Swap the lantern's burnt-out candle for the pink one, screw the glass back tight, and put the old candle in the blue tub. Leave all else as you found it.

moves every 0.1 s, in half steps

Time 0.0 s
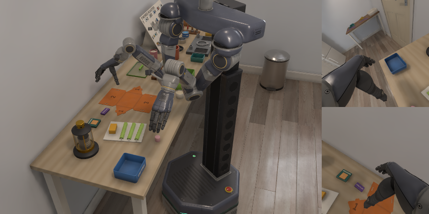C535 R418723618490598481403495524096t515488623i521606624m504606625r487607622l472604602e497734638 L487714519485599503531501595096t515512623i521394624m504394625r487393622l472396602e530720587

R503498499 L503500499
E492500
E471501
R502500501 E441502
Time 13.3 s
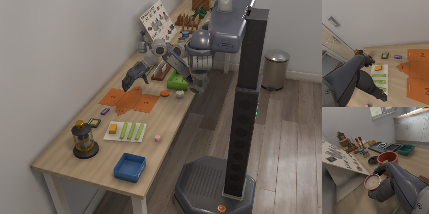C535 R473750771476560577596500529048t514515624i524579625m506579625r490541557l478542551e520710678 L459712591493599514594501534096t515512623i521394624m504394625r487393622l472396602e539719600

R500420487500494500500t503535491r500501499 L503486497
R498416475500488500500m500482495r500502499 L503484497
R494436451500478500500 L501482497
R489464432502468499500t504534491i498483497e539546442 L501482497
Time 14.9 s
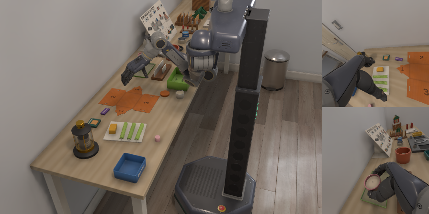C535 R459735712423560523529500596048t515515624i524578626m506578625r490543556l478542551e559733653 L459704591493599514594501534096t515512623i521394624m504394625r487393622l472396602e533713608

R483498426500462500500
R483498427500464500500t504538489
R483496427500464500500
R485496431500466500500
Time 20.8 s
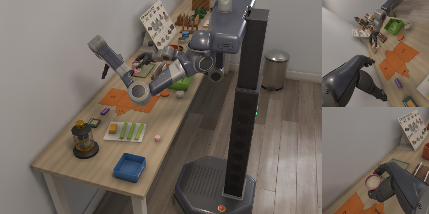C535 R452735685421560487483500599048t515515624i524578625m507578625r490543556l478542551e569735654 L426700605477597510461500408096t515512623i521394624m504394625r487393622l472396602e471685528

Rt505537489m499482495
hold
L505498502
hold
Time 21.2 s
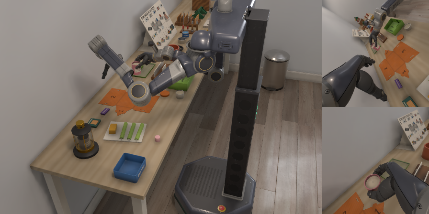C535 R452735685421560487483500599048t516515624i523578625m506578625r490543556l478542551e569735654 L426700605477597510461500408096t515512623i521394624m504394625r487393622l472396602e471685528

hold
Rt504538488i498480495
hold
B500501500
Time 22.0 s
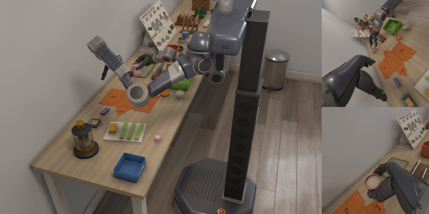C535 R453735680421560488485500599048t516515624i524579625m505578625r490543556l478542551e570735648 L426700600477597510459500409096t515512623i521394624m504394625r487393622l472396602e470685523

Rt503539488 B489540490
B488547488
Rt503538489i498480496 B486552486
B485557484
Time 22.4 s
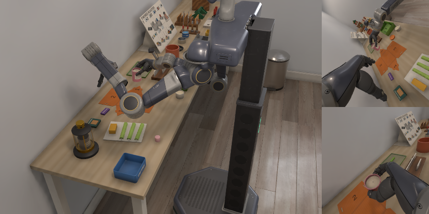C535 R454735664421560491488500599048t516515624i524579625m505578625r490543556l478542551e570735627 L424700586477597511456500410096t515512623i521394624m504394625r487393622l472396602e466685506

B484561484
B483564483
B483565482
B483565482
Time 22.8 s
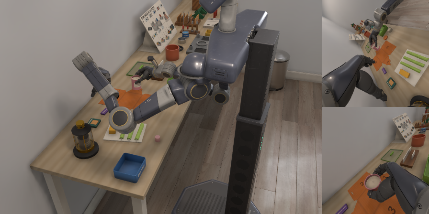C535 R455735638420560496494500600048t516515624i524579625m505578625r490543556l478542551e569735599 L421700562478597513451500413096t515512623i521394624m504394625r487393622l472396602e458685484

B483565483
B483563483
B484559484
B485555485
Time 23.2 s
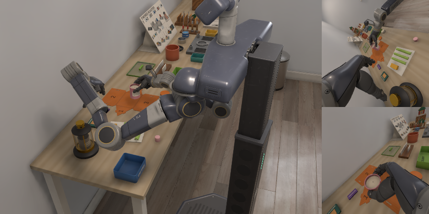C535 R455735616420560500499500600048t516515624i524579625m505578625r490543556l478542551e566735570 L417700541478597514447500415096t515512623i521394624m504394625r487393622l472396602e450685461

B487550487
B489543488
B490536490
B492528492
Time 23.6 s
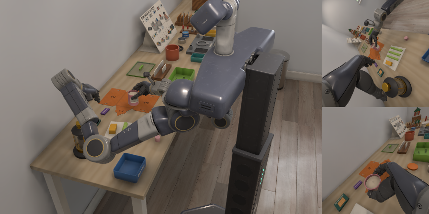C535 R454735602420560502502500600048t516515624i524579625m505578625r490543556l478542551e564735550 L413700529479597515444501417096t515512623i521394624m504394625r487393622l472396602e443685446

Rt502537489m500482495 B494520495
B497511497
hold
hold
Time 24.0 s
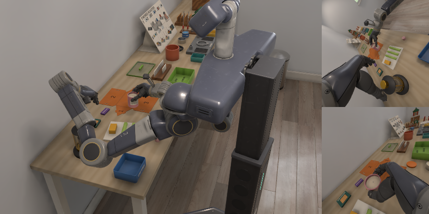C535 R454735598420560503504500600048t514515624i524579625m505579625r490543556l478542551e563735544 L413700525479597515443500418096t515512623i521394624m504394625r487393622l472396602e441685441

hold
hold
hold
hold
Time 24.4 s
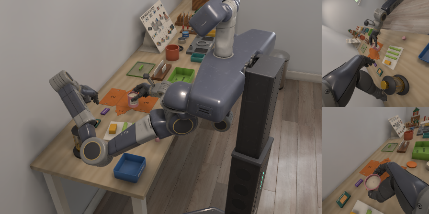C535 R454735598420560503503500600048t514515624i524579625m506579625r490543556l478542551e563735545 L413700525479597515443500418096t515512623i521394624m504394625r487393622l472396602e442685441

hold
hold
hold
hold
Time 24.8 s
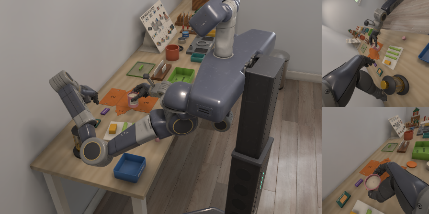C535 R454735598420560503504500600048t514515624i524579625m506579625r490543556l478542551e563735544 L413700525479597515443500418096t515512623i521394624m504394625r487393622l472396602e442685441

R502512499 L500500500t500494501i500506501m500507500r500507500l500505503
R502530499499500498500 L498502501499500498500t500489501i500512501m500512500r500512500l500509505
R502546499 L498506504t500488501i500513501m500512500r500512500l501509504
R501556502499500498500 L497506506498500497500t500488500i500511500m500512500r500512500l501510504
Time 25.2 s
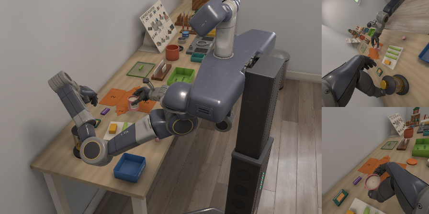C535 R454743598421561503503500600048t514515624i524579625m506579625r490543556l478542551e564735544 L412701526480597514443500418078t515500624i521408626m504406625r488406622l472405607e441685442

R503556501499500498500 L494508506498500497500t500488500i500511500m500512500r500512500l500508503
R503550501499500498500 L492510507498500497500t500489500i500510500m500511500r500511500l500510502
R502542499499500498500 L492512507497500495500t500489500i500505500m500503500r500505500l500506500
R500536500499500498500t503529494i498485498m500486497 L491512508497500495500t500499500m500502500r500502500l500501500
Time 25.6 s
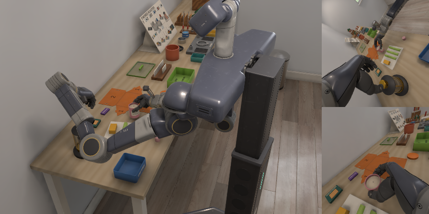C535 R454753598422562502503501600048t514515624i524579625m506579625r490543556l478542551e566735544 L410704527484598512443501418053t515486624i521418626m504417625r488418622l473416609e441685445

R502526499499500498500t501510499i499495499m500495499 L489512509497500495500t500493499i500505499m500504499r500502500l500501500
R503516501t500499500i500501500m500501500 L487514510497500495500t501479496i500513498m500508498
Rt500498500i501502500m500502500 L486516511496500493500t500495500i500503500m500502500r500501500
Rt500498500i500503500m500503500 L486518511494500494500t500508501i500495501m500498501
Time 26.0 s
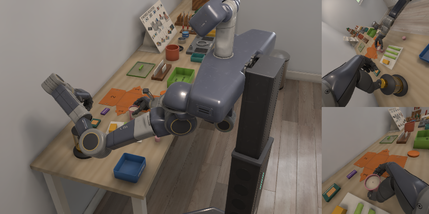C535 R454757598422563502503501600054t514512624i524581625m506580626r490543556l478542551e566735544 L406707530489599509443502418038t515476623i521425625m504422625r488419622l473417610e440683450

R503502501t500497500i500504500m500504500 L485518514494500494500
Rt500488499i500511500m500511500r500498504l501498502 L485518514494500494500
Rt501490500i500509500m500509500r500499503l500499503 L486516511497500495500
R502496499t501495500i500504500m501505500r500498506l500498505 L487514510497500495500
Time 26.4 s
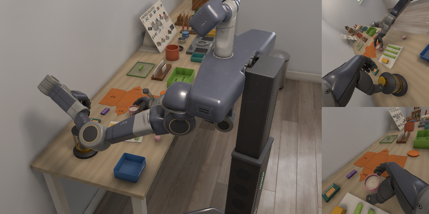C535 R454757599422563502504501600074t515502624i524591625m506590626r490542559l478541553e566735544 L403712532494600506443501418051t515486624i521420626m504420625r488419622l473417610e439681456

R502484499r500500504 L489514509495500496500
R501470497t500502500r500500504l500500502 L491512508495500496500
R498454497500498500500r500500502l501500502 L492510507496500498500
R489442493500494500500r500500502 L494510506496500498500
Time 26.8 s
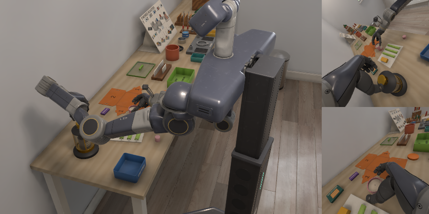C535 R453750598422563501503501600072t515503624i524590625m507591626r490541564l478540557e565735544 L400715534497600502443500418051t515486624i521420626m504420625r488419622l473417610e438678462

R465442481500484500500r500500502l500500502 L494510506496500498500
R444450468501474502500l500500502 L494506506
R431458462501468502500r500499501 L496504505499500498500
R428466461501468502500r500499501 L497504502499500498500
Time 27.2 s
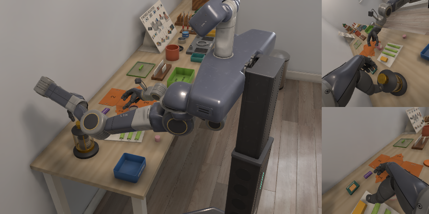C535 R440739591423562486483501598072t515503624i524590625m507591626r490541566l478539559e556734546 L399717535499600501443500418051t515486624i521420626m504420625r488419622l473417610e438676466

R431472462501468502500 L499504503499500498500
R437474465501470502500 L501502502
R448476471501476502500
R458480476501480502500
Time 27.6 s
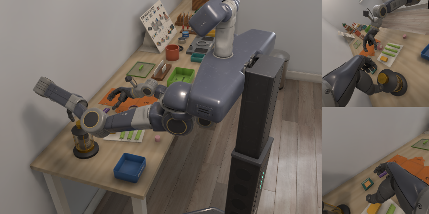C535 R426734583427562471463500593072t515503624i524590625m507591626r490540566l478539559e545732549 L398717536500600500443500418051t515486624i521420626m504420625r488419622l473417610e439675468

R471486482500486500500
R482492490500492500500
R492496495498496501500
hold
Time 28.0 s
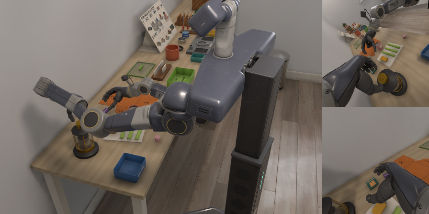C535 R423733581429562466457500591072t515503624i524590625m507591626r490540566l478539559e541731551 L398717536500600500443500418051t515486624i521420626m504420625r488419622l473417610e439675468

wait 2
R502498499
L502500499
L502510499
L504518500
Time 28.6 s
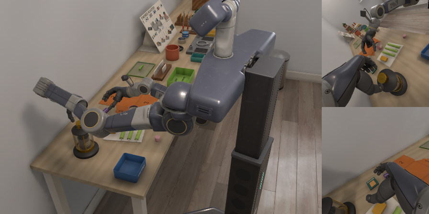C535 R423733581429561466458500591072t515503624i524590625m507591626r490540566l478539559e541731551 L398718535500600500443500418051t515486624i521420626m504420625r488419622l473417610e439676468

L504528500
L503534501
L504532500
L503528498t500495500i500505500m500504500r500504500l500503500
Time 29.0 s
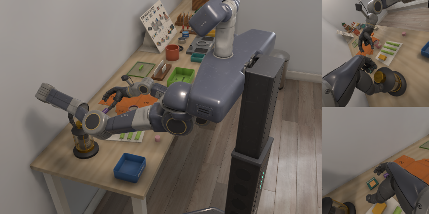C535 R423733581429561466458500591072t515503624i524590625m507591626r490540566l478539559e541731551 L398725536500600500443500418051t515486624i521420626m504420625r488419622l473417610e439679469

L503522498t500487500i500512500m500512500r500512500l500510500
L504514500i500512500m500512500r500512500l500510500
Lt500490500i500506500m500511500r500511500l500510500
Lt500499500m500500499
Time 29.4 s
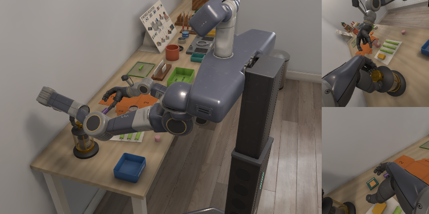C535 R423733581429561466458500591072t515503624i524590625m507591626r490540566l478539559e541731551 L398728536500600501443500418034t515479625i521429626m504430626r488432622l472429610e440680469

L502502499497500499500t501483495i500510497m500503498l500505500
Lt503466488i499519494m500507497
L503500498500500500500t505456480i499525491m500512496
Lt505458482
